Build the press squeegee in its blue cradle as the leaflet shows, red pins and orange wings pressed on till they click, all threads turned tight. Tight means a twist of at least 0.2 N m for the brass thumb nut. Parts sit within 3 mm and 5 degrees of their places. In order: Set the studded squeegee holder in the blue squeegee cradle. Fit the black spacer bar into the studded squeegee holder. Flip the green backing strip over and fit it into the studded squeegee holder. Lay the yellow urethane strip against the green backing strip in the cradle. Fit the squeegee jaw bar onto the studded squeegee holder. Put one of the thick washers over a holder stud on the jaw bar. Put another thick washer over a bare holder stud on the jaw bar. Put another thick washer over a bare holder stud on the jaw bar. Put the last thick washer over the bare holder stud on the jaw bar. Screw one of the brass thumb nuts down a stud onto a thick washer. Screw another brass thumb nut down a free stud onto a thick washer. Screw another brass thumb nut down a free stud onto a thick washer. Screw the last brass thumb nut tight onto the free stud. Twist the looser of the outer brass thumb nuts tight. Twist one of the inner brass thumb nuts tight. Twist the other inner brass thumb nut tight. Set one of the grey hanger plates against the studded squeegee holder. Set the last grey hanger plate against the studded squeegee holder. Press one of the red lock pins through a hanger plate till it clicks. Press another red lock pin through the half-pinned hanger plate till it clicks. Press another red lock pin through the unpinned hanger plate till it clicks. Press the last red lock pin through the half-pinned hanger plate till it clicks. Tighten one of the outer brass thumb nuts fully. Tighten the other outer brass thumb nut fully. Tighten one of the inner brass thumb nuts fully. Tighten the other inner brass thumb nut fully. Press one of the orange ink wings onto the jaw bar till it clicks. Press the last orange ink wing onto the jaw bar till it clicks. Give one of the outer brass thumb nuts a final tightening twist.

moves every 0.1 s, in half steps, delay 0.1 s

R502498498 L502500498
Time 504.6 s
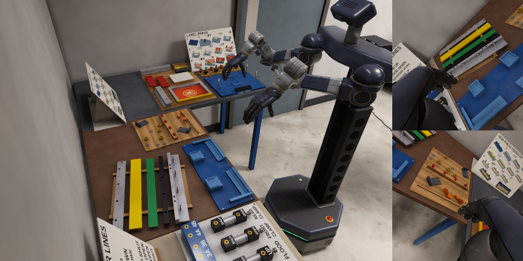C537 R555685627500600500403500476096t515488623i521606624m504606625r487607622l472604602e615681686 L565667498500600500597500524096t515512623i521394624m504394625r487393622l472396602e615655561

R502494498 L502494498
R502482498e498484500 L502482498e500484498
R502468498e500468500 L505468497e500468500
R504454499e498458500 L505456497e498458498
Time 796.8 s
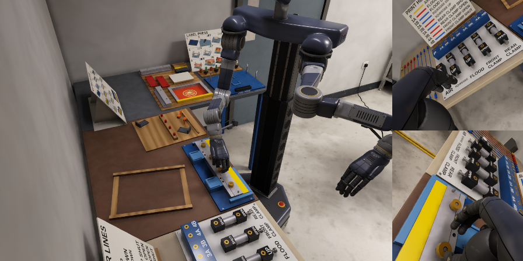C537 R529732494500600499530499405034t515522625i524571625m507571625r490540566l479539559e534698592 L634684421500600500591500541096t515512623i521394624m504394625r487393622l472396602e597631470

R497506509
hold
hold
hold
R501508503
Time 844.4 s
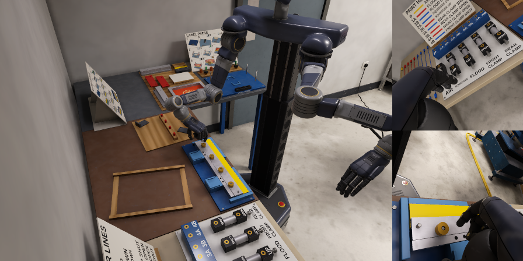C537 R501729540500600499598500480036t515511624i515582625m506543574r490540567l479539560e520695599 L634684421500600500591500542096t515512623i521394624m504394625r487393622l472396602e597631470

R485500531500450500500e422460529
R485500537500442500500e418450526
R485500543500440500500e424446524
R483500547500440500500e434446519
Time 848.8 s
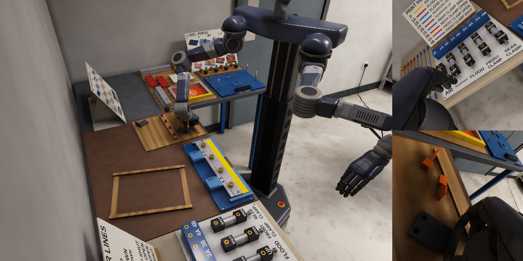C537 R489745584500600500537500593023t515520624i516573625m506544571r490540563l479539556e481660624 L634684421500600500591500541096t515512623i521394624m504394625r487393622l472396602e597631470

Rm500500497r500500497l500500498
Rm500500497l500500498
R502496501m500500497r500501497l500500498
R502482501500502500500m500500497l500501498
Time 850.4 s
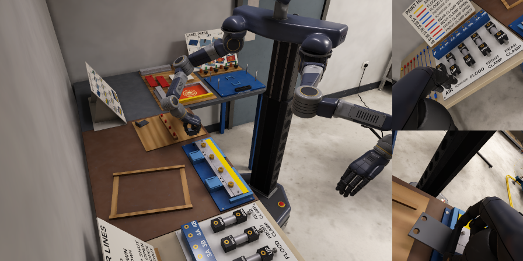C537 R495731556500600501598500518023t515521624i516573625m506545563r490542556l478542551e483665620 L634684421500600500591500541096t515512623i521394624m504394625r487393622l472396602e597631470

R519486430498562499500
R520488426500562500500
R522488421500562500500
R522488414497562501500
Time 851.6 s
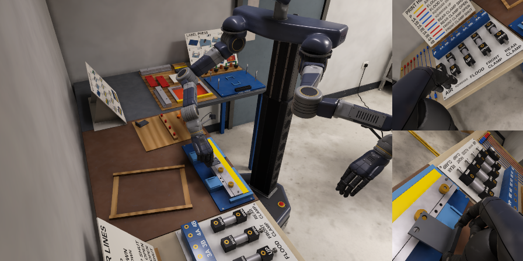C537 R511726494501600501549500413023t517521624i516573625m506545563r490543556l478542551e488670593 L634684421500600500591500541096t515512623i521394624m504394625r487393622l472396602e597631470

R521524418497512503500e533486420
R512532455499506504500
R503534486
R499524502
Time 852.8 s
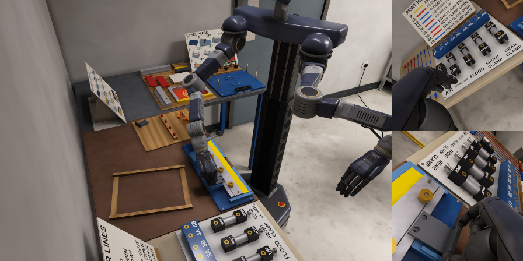C537 R515735476500600500541500409023t517521624i516573625m506545563r490543556l478542551e497669575 L634684421500600500591500542096t515512623i521394624m504394625r487393622l472396602e597631470

R499508504
R501510504
R501508503
hold
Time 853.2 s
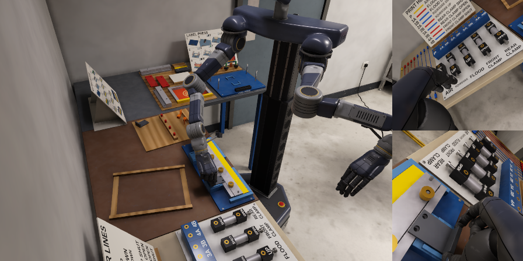C537 R514737476500600500542500409024t517521624i516573625m506545563r490543556l478542551e498670574 L634684422500600500591500541096t515512623i521394624m504394625r487393622l472396602e597631470

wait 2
Rt501521495i502480495
Rt500506499i500494499
Rt500499500i500501500
Rt500498500i500502500
Rt500497500i500503500
R501500504t500496500i500504500m500500501r500500501
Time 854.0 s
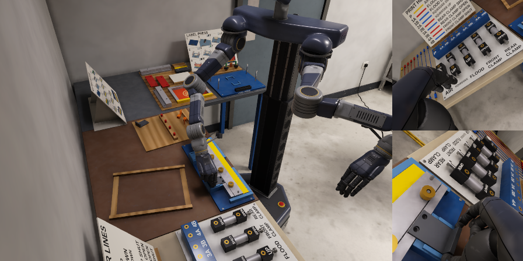C537 R515738475500600500542500409028t517517624i515575625m506545563r490543556l478542551e498670574 L634684421500600500591500541096t515512623i521394624m504394625r487393622l472396602e597631470

Rt499493500i500506500m500499505r500499502l500500503
Rt499495500m500499506r500498506l500499504
Rt499498500m500500506r500499504l501498506
Rt499500500m500500506r500497504
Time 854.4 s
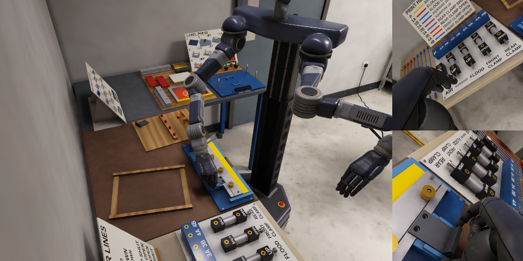C537 R515738476500600500541500409036t516512624i515581625m506544568r490541560l478541554e498670574 L634684421500600500591500541096t515512623i521394624m504394625r487393622l472396602e597631470

Rm500499505r500498504l500500502
Rm500499504l500500502
hold
Rr500501501l501499502
Rr500501501
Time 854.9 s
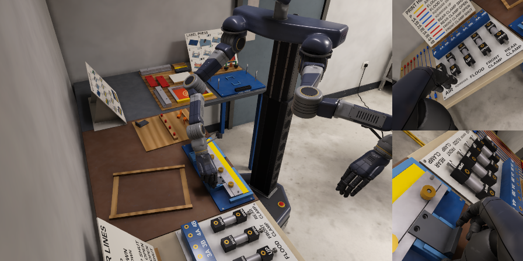C537 R515738476500600500541500409036t515512624i515581625m506544574r490539565l479539559e498670574 L634684421500600500591500541096t515512623i521394624m504394625r487393622l472396602e597631470

Rr500501501
hold
R499498504r500500501
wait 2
R501494504t500499500i500501500
R501480504
R497466508
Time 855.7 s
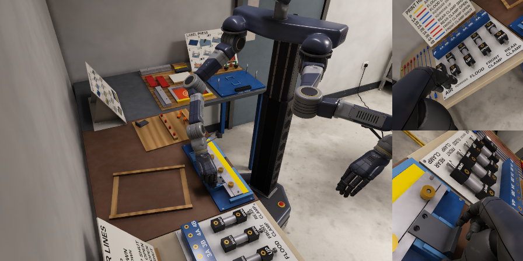C537 R514737476500600500541500409036t515511624i515582625m506544574r490540566l479539560e498670575 L634684421500600500591500541096t515512623i521394624m504394625r487393622l472396602e597631470

R486466522500512500500
R468472542500526500500e467496550
R449482565500538500500e463504574
R435488581500548500500e472514592
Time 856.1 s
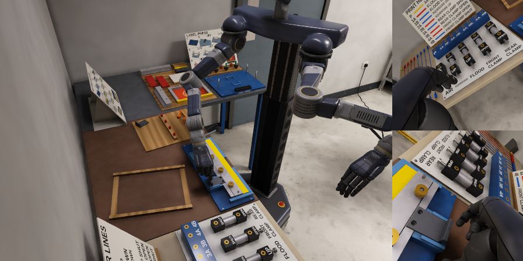C537 R509731482500600500529500404037t515511624i515582625m506544574r490540566l479539560e493669581 L634684421500600501591500541096t515512623i521394624m504394625r487393622l472396602e597631470

R430492590501556498500e486524599
R427492593501558498500e502528596
R427496593500558500500e514532592
R427496593502560501500e525534583
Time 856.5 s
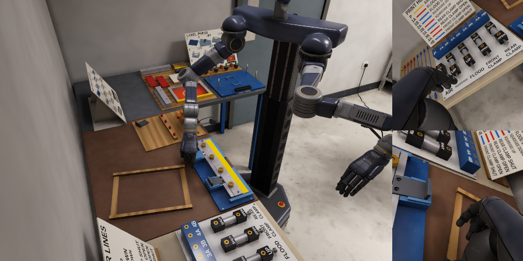C537 R493729501500600499488499401037t515511624i515582625m506544574r490540566l479539560e489674603 L634684422500600500591500541096t515512623i521394624m504394625r487393622l472396602e597631470

R426498595503560499500e533534573
R424500594503560499500e537530564
R424502594502558501500e540526555
R424500594502558501500e539522546
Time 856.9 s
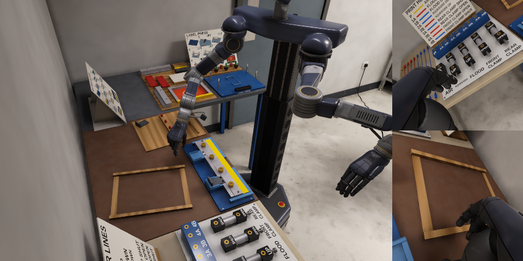C537 R477728521500600499445499416037t515511624i515582625m506544574r490540566l479539560e497681621 L634684421500600500591500542096t515512623i521394624m504394625r487393622l472396602e597631470

R423500596502560501500e536520536
R423502596502560501500e533518527
R424504594501560498500e527514518
R424504594501558498500e521510512
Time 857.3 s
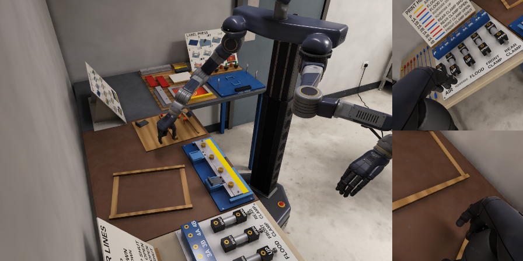C537 R460728541500600499414499449037t515511624i515582625m506544574r490540566l479539560e505686630 L634684422500600500591500541096t515512623i521394624m504394625r487393622l472396602e597631470

R424504594502558501500e513506507
R426504595502558501500e504500501
R426504595503560499500e494496498
R425504592500560500500e485494495
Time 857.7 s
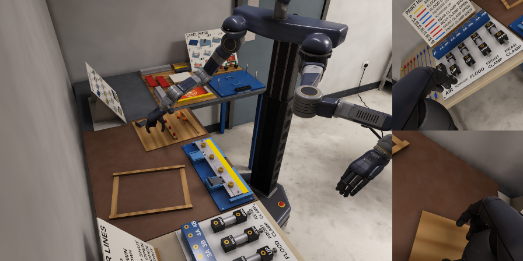C537 R443729562500600499400500492037t515511624i515582625m506544574r490540566l479539560e509688633 L634684421500600500591500541096t515512623i521394624m504394625r487393622l472396602e597631470

R425506590500558500500e479490493
R425506592502558501500e472484490
R427506593502558501500e466478488
R429508592502556501500e461474484
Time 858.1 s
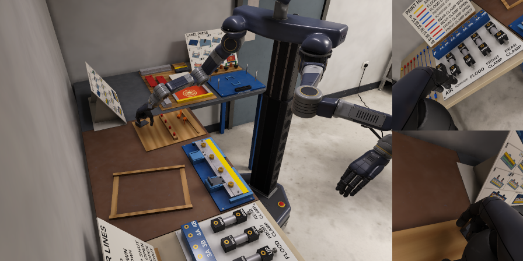C537 R426731582500600500407501536037t515511624i515582625m506544574r490540566l479539560e505686632 L634684421500600500591500541096t515512623i521394624m504394625r487393622l472396602e597631470

R438510580500550500500e462474482
R449514565500542500500e464476481
R469522540501526503500
R488526517501510503500
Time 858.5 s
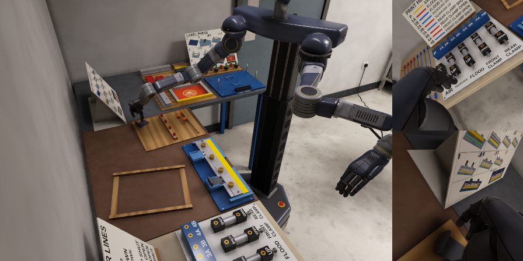C537 R413734598501600500425501566037t515511624i515582625m506544574r490540566l479539560e498680628 L633684422500600500591500541096t515512623i521394624m504394625r487393622l472396602e597631470

R499518504
R502506501500500500500
hold
R502498501
hold
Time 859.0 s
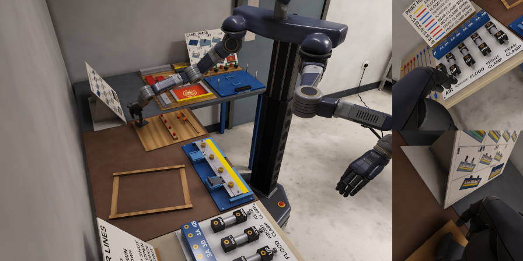C537 R412737599500600500427500568037t515511624i515582625m506544574r490540566l479539560e497680627 L634684422500600500591500542096t515512623i521394624m504394625r487393622l472396602e597631470

hold
hold
R504498499
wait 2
R501500503
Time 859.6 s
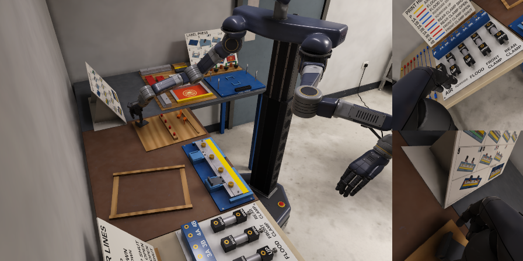C537 R413737599500600500427500568037t515511624i515582625m506544574r490540566l479539560e497680627 L634684422500600500591500541096t515512623i521394624m504394625r487393622l472396602e597631470

hold
R502506501
R502516501
R502522501
R502522501
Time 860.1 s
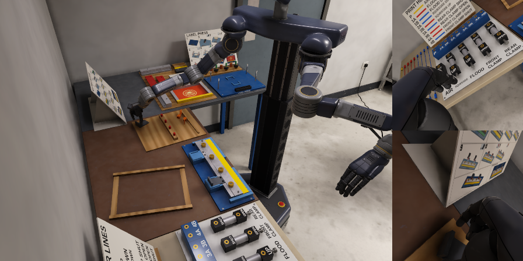C537 R413740598500600500427500568037t515511624i515582625m506544574r490540566l479539560e497681626 L634684422500600500591500541096t515512623i521394624m504394625r487393622l472396602e597631470

R502520501
R501520503
R501514503
R502506501
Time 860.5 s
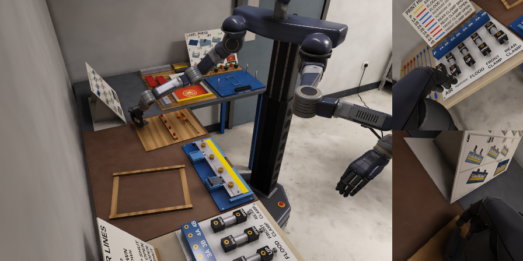C537 R412745599500600500427500568037t515511624i515582625m506544574r490540566l479539560e497681625 L634684422500600500591500541096t515512623i521394624m504394625r487393622l472396602e597631470

hold
hold
Rt500505500i500495500
hold
Rt500505500i500495500
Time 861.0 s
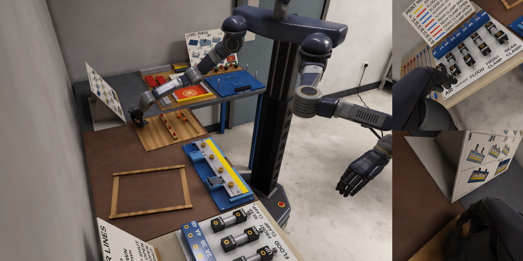C537 R412745598500600500427500568036t515512624i515581625m506544574r490540566l479539560e497681625 L634684422500600500591500541096t515512623i521394624m504394625r487393622l472396602e597631470

Rt500504500i500495500
Rt500504500i500495500
Rt500504500i500495500
Rt500499500i500499500
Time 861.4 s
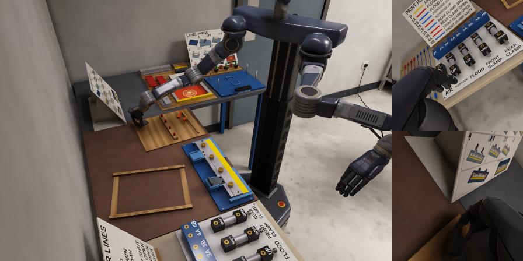C537 R412745598500600500427500568027t515517624i515575625m506544574r490540566l479539560e497681625 L633684422500600500591500541096t515512623i521394624m504394625r487393622l472396602e597631470

Rt500510498i501490498m500500499r500501499l500500499
Rt501521496i502480495m500500497r500500497l500500497
Rt502529492i503472491l501500497
Ri503473492m500500497r500500497
Rt502529492i504472491m500500497r500500497l501501497
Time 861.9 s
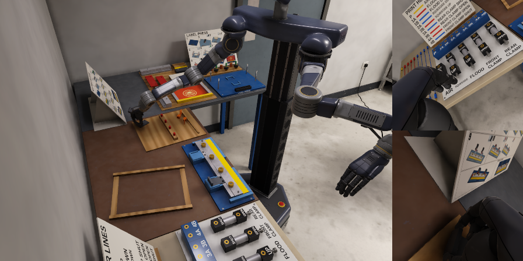C537 R412745598500600500427500568023t515520624i514573625m506544571r490540563l479539557e497681625 L633684422500600500591500541096t515512623i521394624m504394625r487393622l472396602e597631470

Rm500500497
Rm500500497r500500497
Rm500500497r500500497l500500498
R502490501
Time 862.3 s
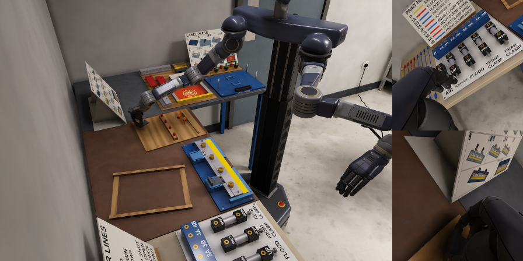C537 R412745598500600500427500568023t515520624i515573625m506544568r490540560l479540554e497681625 L634684422500600500591500541096t515512623i521394624m504394625r487393622l472396602e597631470

R502474501m500500497r500501498l500500498
R508462490500502500500
R517458470500504500500
R530460445500506500500m500501498r499501499l500501499e489494483
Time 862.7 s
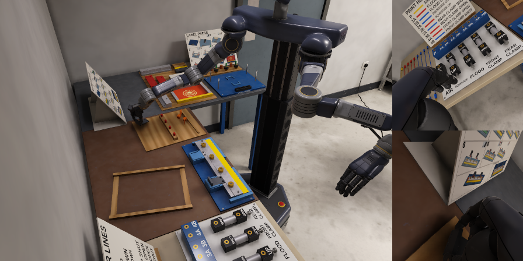C537 R414739596500600500427500569023t515520624i515573625m506544564r490541558l479540552e497681625 L633684422500600500591500541096t515512623i521394624m504394625r487393622l472396602e597631470

R544464424500508500500e487494470
R554468413500510500500e489498458
R560474409500512500500r500501499l500501499e491498448
R566478409501512498500e492498444
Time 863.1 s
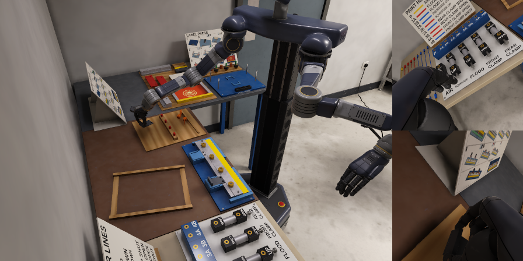C537 R423732579500600500432500573024t515520624i515573625m506545563r490541557l478541551e496681620 L633684422500600500591500541096t515512623i521394624m504394625r487393622l472396602e597631470

R572478411501512498500e496498441
R575480414500512500500e498498440
R578484417500512500500e503498439
R581488421499512497500e505498438
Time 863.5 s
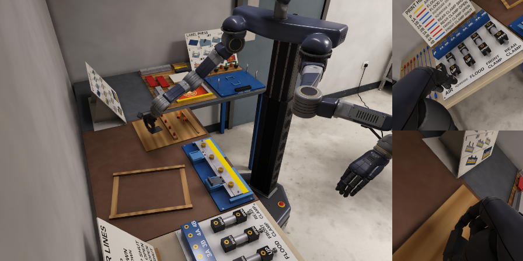C537 R439728559499600500439500579024t515520624i515573625m506545563r490542556l478542551e495681608 L634684421500600500591500541096t515512623i521394624m504394625r487393622l472396602e597631470

R584488424499512497500e510496438
R575490440500510500500
R554494462500508500500
R538498477
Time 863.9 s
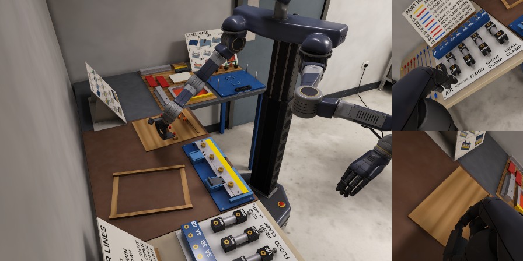C537 R456726544499600500446500584024t515520624i515573625m506545563r490542556l478542551e498681595 L634684421500600500591500541096t515512623i521394624m504394625r487393622l472396602e597631470

R531498477498504499500e495488479
R533498478498504499500e465462485
R535498479501506498500e457450485
R558498468501508498500e465444468
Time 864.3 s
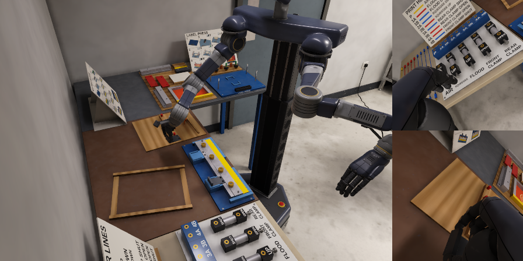C537 R464726539500600500449500586024t515520624i515573625m506545563r490542556l478542551e496678591 L634684421500600500591500542096t515512623i521394624m504394625r487393622l472396602e597631470

R587500452501510498500e479444446
R598502450500512500500e498456435
R602508453498512499500e512470436
R590516462499510497500e526488444
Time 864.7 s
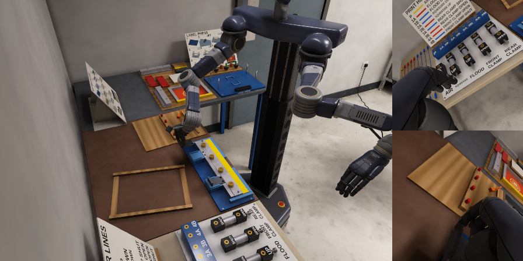C537 R482726528499600500456500590024t515520624i515573625m506545563r490542556l478542551e491667581 L634684421500600500591500541096t515512623i521394624m504394625r487393622l472396602e597631470

R571524472499508497500e535506455
R543532486e529512472
R516534497
R501522503
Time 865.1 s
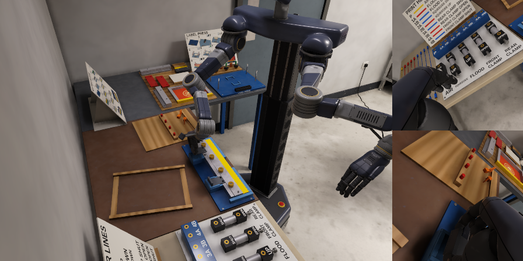C537 R496732523500600500460500592024t515520624i515573625m506545563r490542556l478542551e497667572 L634684421500600500591500541096t515512623i521394624m504394625r487393622l472396602e597631470

R499506504500500500500
hold
R501498503
hold
R500502500
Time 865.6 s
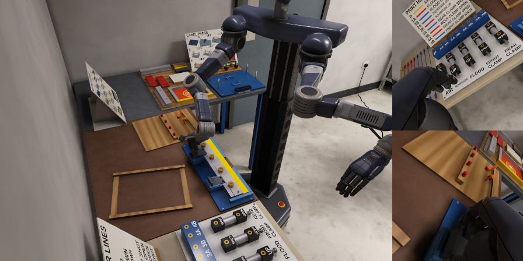C537 R495734523500600500461500592024t515520624i515573625m506545563r490542556l478542551e498668572 L634684421500600500591500541096t515512623i521394624m504394625r487393622l472396602e597631470

R499506497500502500500
R498508499
R499508502
R501510504
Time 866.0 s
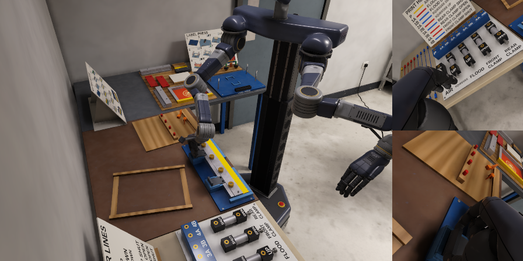C537 R495736522500600500461500592024t515520624i515573625m506545563r490542556l478542551e499668571 L634684421500600500591500541096t515512623i521394624m504394625r487393622l472396602e597631470

R501510504
R501506503
hold
hold
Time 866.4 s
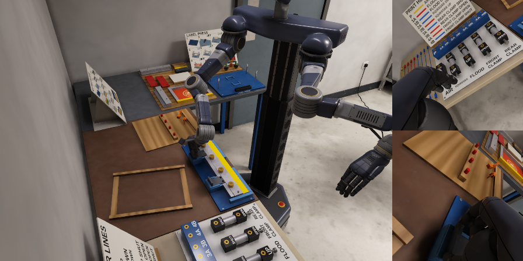C537 R495738522500600500461500592024t515520624i515573625m506545563r490542556l478542551e500669571 L634684421500600500591500541096t515512623i521394624m504394625r487393622l472396602e597631470

hold
Rt503526493i504474492r500501499
Rt501512498i501488498r500501500
Rt500499500i499500500r500499500
Rt500498500i499502500r500499500
Rt500497500i500503500
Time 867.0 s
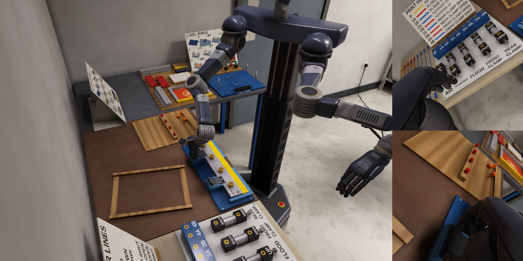C537 R495738522500600500461500592024t515520624i515573625m506545563r490543556l478542551e500669571 L634684421500600500591500541096t515512623i521394624m504394625r487393622l472396602e597631470

Rt500496500i500503500
Rt500493500i500506500m500499504r500500503l500499501
Rt500495500i500505500m500499506r500499503l501498505
Rm500500507r500499507l500498504
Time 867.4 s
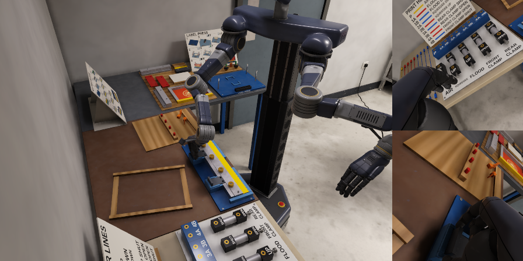C537 R495738522500600500461500592032t515515624i515578625m506544564r490542556l478542551e500669570 L634684421500600500591500541096t515512623i521394624m504394625r487393622l472396602e597631470

Rm500500506l500500504
Rm500500505r500500503l500499504
Rr500500502l501499504
Rm500500502r500500502
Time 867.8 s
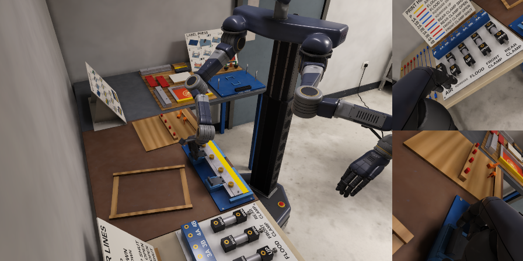C537 R495738522500600500461500592036t515512624i515581625m506544572r490541563l478540556e500669570 L634684421500600500591500541096t515512623i521394624m504394625r487393622l472396602e597631470

Rt500501500
Rm500500501r500500502l500500501
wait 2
R499500504
R498500506
hold
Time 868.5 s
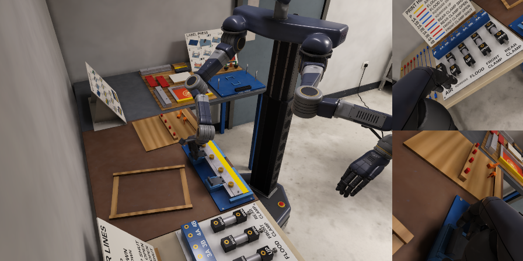C537 R495738522500600500461500592035t515512624i515581625m506544574r490540566l479539560e500669571 L634684421500600500591500541096t515512623i521394624m504394625r487393622l472396602e597631470

hold
R501488503
R501478503
R499474502
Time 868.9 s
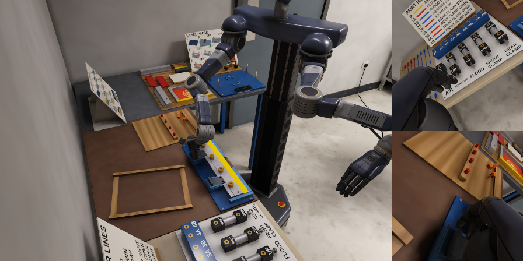C537 R495737522500600500461500592035t515512624i515581625m506544574r490540566l479539560e500669571 L634684421500600500591500541096t515512623i521394624m504394625r487393622l472396602e597631470

R499478504
R499488504
R501496504
hold
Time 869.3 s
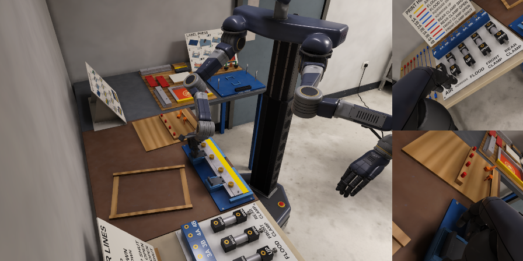C537 R495733522500600500461500592035t515512624i515581625m506544574r490540566l479539560e498668571 L634684421500600500591500541096t515512623i521394624m504394625r487393622l472396602e597631470

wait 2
Rt500497501i501504501m500500504
Rt500490501i503512501m499505522
Rt500482500i505518500m498524542
Rt500480498i506519498m499554544
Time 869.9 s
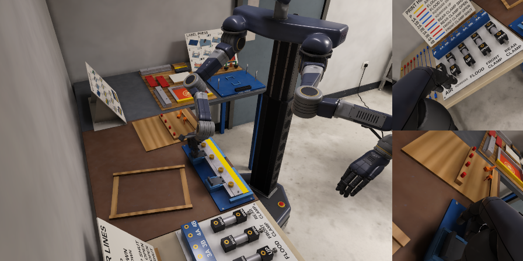C537 R495733522500600500461500592046t515506625i517590626m506545588r490540566l479539560e499668571 L634684421500600500591500541096t515512623i521394624m504394625r487393622l472396602e597631470

Rt500485498i506513498m499556528
Rm502537508
Rm502517500
hold
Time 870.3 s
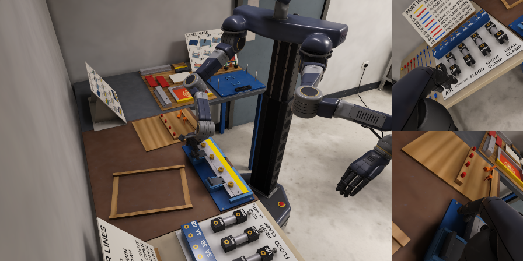C537 R495733522500600500461500592096t515488623i523606624m505602625r490540566l479539560e499668571 L634684421500600500591500541096t515512623i521394624m504394625r487393622l472396602e597631470

hold
hold
R491490520500492500500t500509501i500495501m500496500
R479484541500484500500t500517502i500488501m500488500e468498542
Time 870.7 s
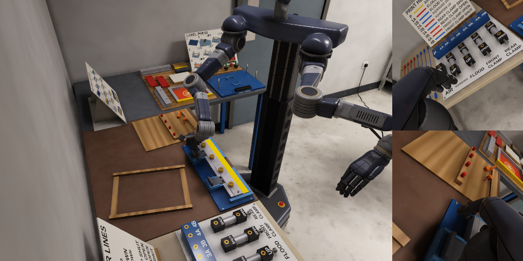C537 R495733522500600500461500592096t515488623i523605624m506606625r490540566l479539560e499668571 L634684421500600500591500541096t515512623i521394624m504394625r487393622l472396602e597631470

R465484564498472499500t500515501i500489500m500488500e454498571
R455486584498462499500t500512500i501493499m500488500e449498594
R447490600500454500500t500511500i501492499m500488500e450494616
R442492609500450500500t500513500i500488500m500488500e454482628
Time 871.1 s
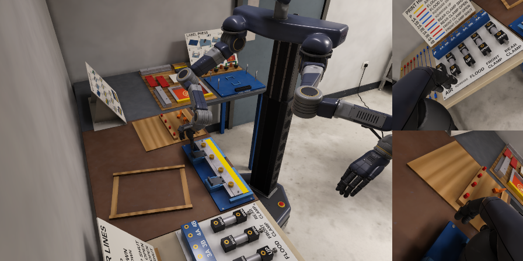C537 R487729537500600499440501580071t515506624i524592625m506592625r490540566l479539560e489668587 L634684421500600501591500541096t515512623i521394624m504394625r487393622l472396602e597631470

R441494611502448501500t500513500i500488500m500488500e460466636
R444498610502450501500t500510500i500488500m500488500e473454637
R450504599500456500500t500509500i500488500m500488500e487450627
R460510583500462500500t500509500i500488500m500488500e497452605
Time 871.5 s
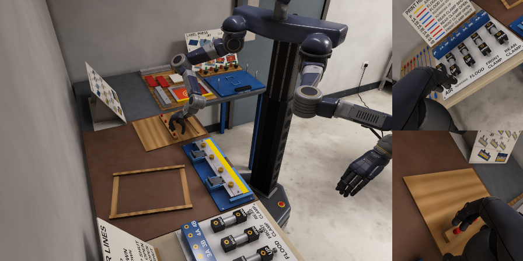C537 R474729561500600500414500551041t515520625i524577625m506576625r490540566l479539560e481661617 L634684422500600500591500542096t515512623i521394624m504394625r487393622l472396602e597631470

R474520554502476501500t501505499i500497499m500497499
R489526524500490500500t502524493i499488497m500488496r500500498l500501498
R495518507500498500500t501505498i500496499m500497499r499500500l501500500
R499506502t502522492i498487497m499487496r500500498l501500498
